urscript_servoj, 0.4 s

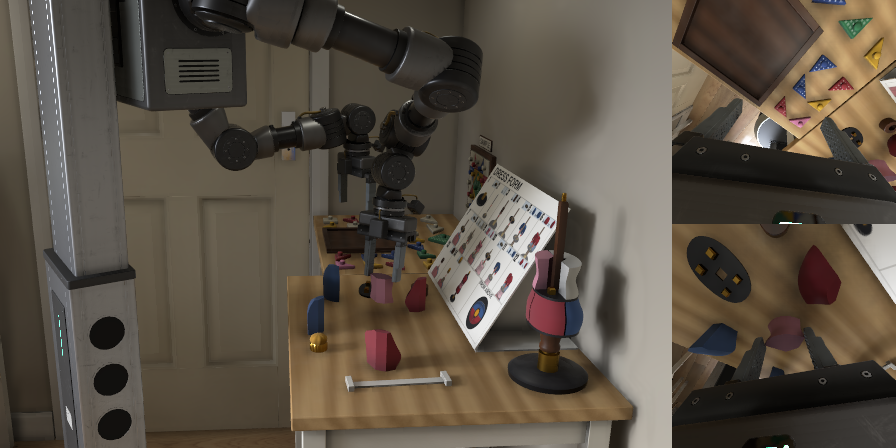R joints 72 23 -115 95 -64 -13 139, 414 -197 82, -12 -5 -99, 40 -92 -1, 54. L joints 28 -7 -13 77 1 -106 14, 571 135 141, 0 0 -100, 0 -100 0, 110. Torso joints 885. Base. Camera -397 -1294 556, 52 81 -26, 84 -53 1
servoj([1.2549, 0.3966, -2.0156, 1.6531, -1.1096, -0.2340, 2.4178]) # right
rq_move(129) # right
servoj([0.4911, -0.1173, -0.2187, 1.3468, 0.0117, -1.8500, 0.2361]) # left
rq_move(0) # left
set_torso([0.885])
set_base([0.000, 0.000, 0.0000])

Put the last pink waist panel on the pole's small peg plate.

servoj([1.4056, 0.6414, -2.1261, 1.8752, -1.0357, -0.2691, 1.6871]) # right
rq_move(135) # right
servoj([0.4907, -0.1170, -0.2171, 1.3481, 0.0115, -1.8505, 0.2348]) # left
set_base([0.000, 0.000, -0.0005])
